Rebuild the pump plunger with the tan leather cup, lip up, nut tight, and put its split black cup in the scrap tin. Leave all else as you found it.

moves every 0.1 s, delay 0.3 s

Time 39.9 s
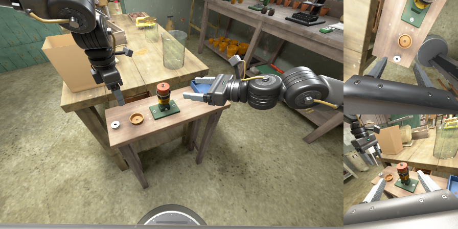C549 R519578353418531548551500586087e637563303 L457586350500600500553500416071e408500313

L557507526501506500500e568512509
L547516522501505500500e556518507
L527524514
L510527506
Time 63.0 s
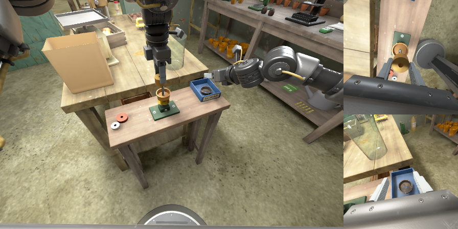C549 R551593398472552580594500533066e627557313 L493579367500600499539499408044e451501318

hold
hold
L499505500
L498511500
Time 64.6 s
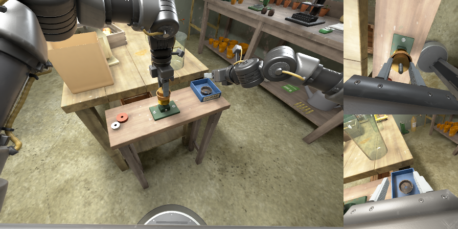C549 R551593398472552580594500533066e627557313 L494596368500600500540500408044e450511325

hold
hold
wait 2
L500492499
L500479500
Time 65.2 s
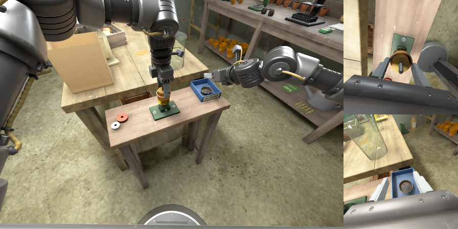C549 R551593398472552580594500533066e627557313 L494596368500600500540500408060e450511325

L490470497500499500511
L471469492500497500500e473475489
L451478487500495500500e451477489
L437490484500494500500e438484490
L433503483499493500500e433495492
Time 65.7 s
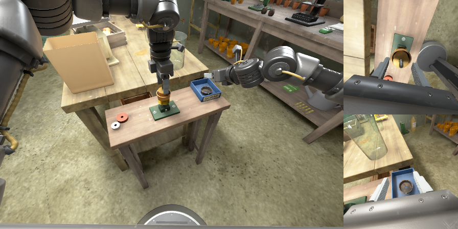C549 R551593398472552580594500533066e627557313 L493589368500600500540500408064e449507323

L434512484499493500500e435501491
L438523484500493500500
L445535485500494500500
L458547488499496500500
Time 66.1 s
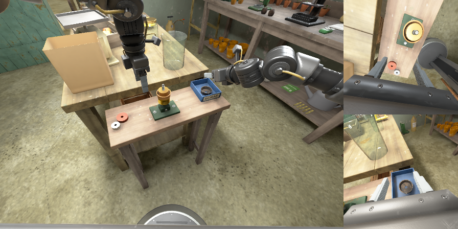C549 R551593398472552580594500533066e628557313 L471584362500600500547500412071e427501319

L475557494
L489556497500499501500e492532513
L497545499e499524511
L500528499
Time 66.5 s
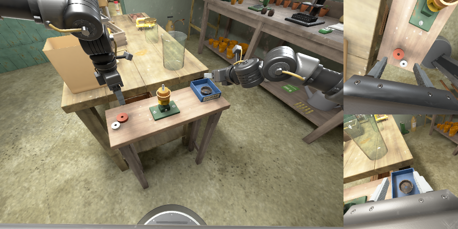C549 R551593398472552580594500533066e628557313 L449597357501600500554500416071e405508317

L501512499
hold
hold
hold
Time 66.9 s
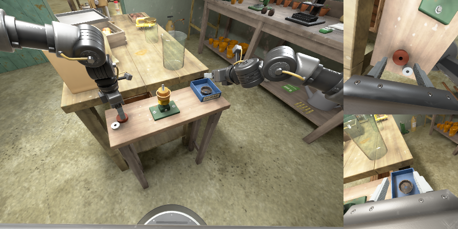C549 R551593398472552580594500533066e627557313 L446616356500600500555500416071e402518321

L500510500
L499519500
L499523500
L500519501500500499474e495521505
L500512500e494517503
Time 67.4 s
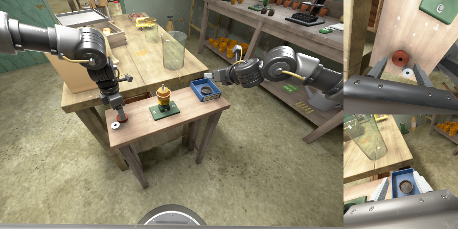C549 R551593398472552580594500533066e627557313 L446617356500600500555500416071e403519322

L500504499500500500500
hold
hold
hold
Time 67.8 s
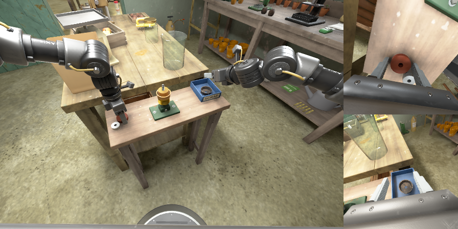C549 R551593398472552580594500533066e627557313 L446625356501600500555499416055e401527324

L500497500
L500485500
L500470500
L500450500500502500500
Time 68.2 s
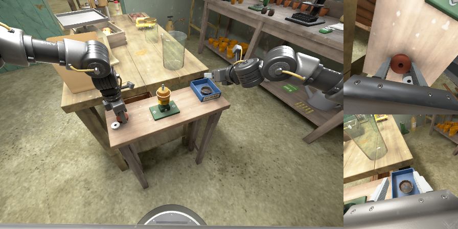C549 R551593398472552580594500533066e627557313 L446625356500600500555500416051e402527324

L502437500500503500500
L510431503500504500500e511457485
L520434505500505500500e523458488
L537444510500506500500
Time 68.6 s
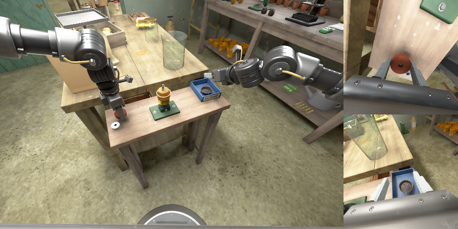C549 R551593398472552580594500533066e627557313 L446615356500600500554500416051e401520321

L551457513500506500500
L561473516500505501500
L566484517500504500500
L567493517500504500500e570501508
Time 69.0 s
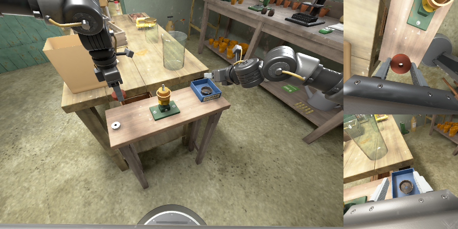C549 R551593398472552580594500533066e628557313 L454589358501600500548500412051e409505317

L563499515500504500500e568505504
L550505512501503500500
L533509508501502500500
L515508504
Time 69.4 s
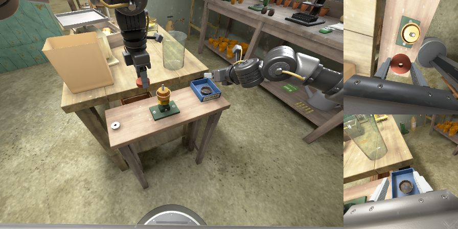C549 R551593398472552580594500533066e627557313 L479581364500600499543499410051e435502320

L504504502
hold
hold
hold
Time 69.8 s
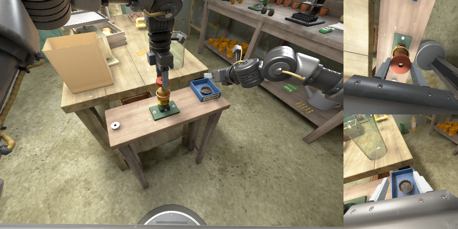C549 R551593398472552580594500533066e627557313 L494584368499600499540500408051e452506322

L499505499
L499511499
L499516500
L500517500
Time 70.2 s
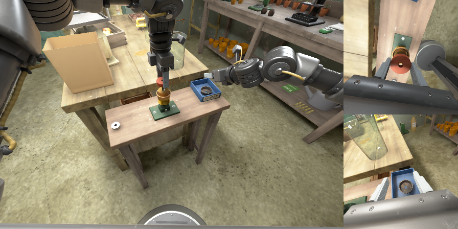C549 R551593398472552580594500533066e627557313 L494584368500600500540500408051e452506322

L500514499
L500509499
L500504500
L500501500
